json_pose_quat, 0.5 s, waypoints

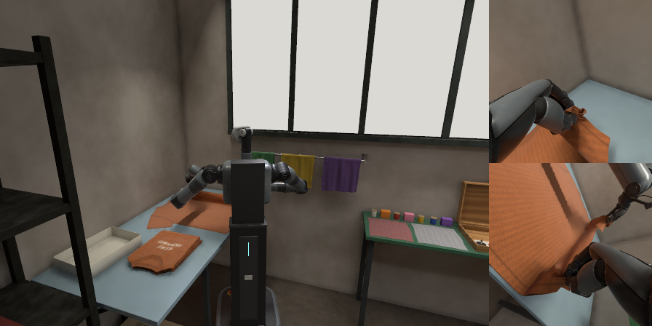R 408 22 889, 39 -17 -91, 30 95 -5, 0, tips 16 45 121, 24 57 125, 6 59 125, -13 51 121. L 596 416 952, 36 -15 -92, -67 -72 -15, 0, tips 17 -43 121, 25 -59 124, 6 -58 124, -13 -55 121. Base. Camera -1534 60 1680, 97 -3 -26, -3 -100 -1
{"right": {"position": [0.408, 0.022, 0.889], "rotation": [0.210, 0.143, 0.966, -0.055], "gripper": 0.000, "thumb": [0.016, 0.045, 0.121], "index": [0.024, 0.057, 0.125], "middle": [0.006, 0.059, 0.125], "ring": [-0.013, 0.051, 0.121]}, "left": {"position": [0.596, 0.416, 0.952], "rotation": [0.000, 0.907, -0.371, 0.199], "gripper": 0.000, "thumb": [0.017, -0.043, 0.121], "index": [0.025, -0.059, 0.124], "middle": [0.006, -0.058, 0.124], "ring": [-0.013, -0.055, 0.121]}, "base": [0.000, 0.000, 0.000]}

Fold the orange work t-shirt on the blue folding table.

{"right": {"position": [0.396, 0.026, 0.891], "rotation": [0.237, 0.142, 0.959, -0.062], "thumb": [0.022, 0.075, 0.104], "index": [0.022, 0.034, 0.114], "middle": [0.006, 0.046, 0.118], "ring": [-0.013, 0.052, 0.121]}, "left": {"position": [0.573, 0.426, 0.956], "rotation": [-0.001, 0.905, -0.361, 0.223], "thumb": [0.019, -0.056, 0.116], "index": [0.024, -0.048, 0.120], "middle": [0.006, -0.055, 0.122], "ring": [-0.013, -0.054, 0.121]}}
